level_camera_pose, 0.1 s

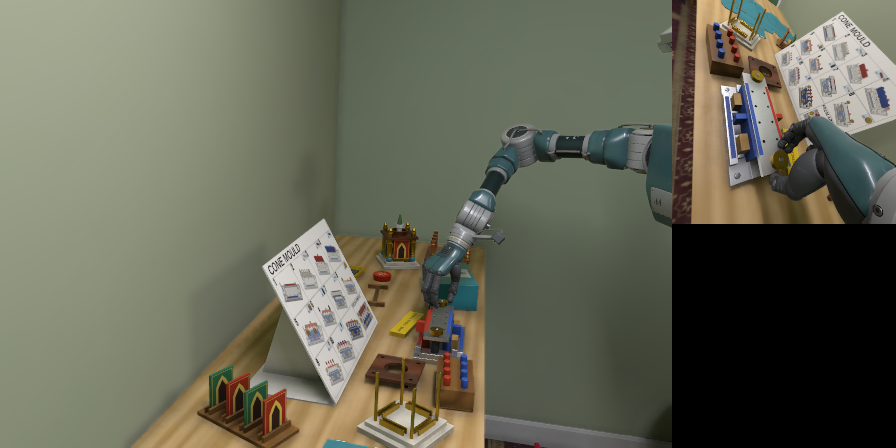R 281 536 1435, 0 100 0, -82 0 -57, 39, tips 15 20 124, 24 73 125, 6 73 125, -10 40 66, -22 39 59. Base. Camera 617, 1 24 97, 100 -3 0
R570634609500600500418500443039t500500500i500500500m500500500r500500500l500500500 B500500500

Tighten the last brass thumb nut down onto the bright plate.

hold
